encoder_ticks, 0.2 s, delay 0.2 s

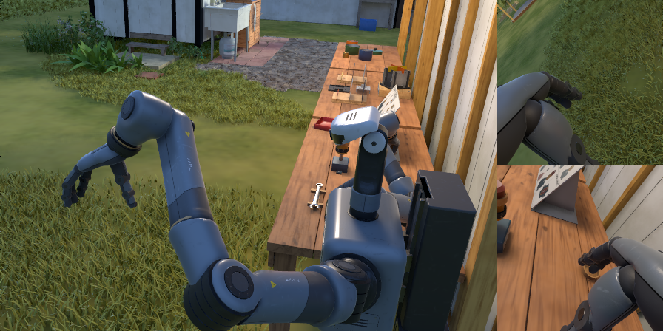R joints -48 43 84 96 34 -92 55, -59 -819 1003, 13 -9 -99, -48 -87 2, 96, tips 17 -13 122, 29 106 123, 6 107 125, -13 40 67. L joints 99 71 -52 101 86 -97 52, 577 185 1252, 0 0 -100, -100 0 0, 96, tips 17 13 122, 29 -106 123, 6 -107 125, -18 -107 121. Torso joints 571. Base. Camera 139 974 1719, 16 -90 -41, -98 -20 4
1503,2532,3006,3135,2434,1002,2674,96,17,-13,122,29,106,123,6,107,125,-13,40,67,3170,2860,1458,3202,3028,943,2642,96,17,13,122,29,-106,123,6,-107,125,-18,-107,121,571,0,0,2048

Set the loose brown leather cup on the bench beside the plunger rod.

1433,2493,3044,3121,2402,1024,2745,96,17,-13,122,29,106,124,6,107,125,-13,40,66,3171,2858,1458,3200,3028,943,2642,96,17,13,122,29,-106,123,6,-107,125,-18,-107,121,570,0,0,2048
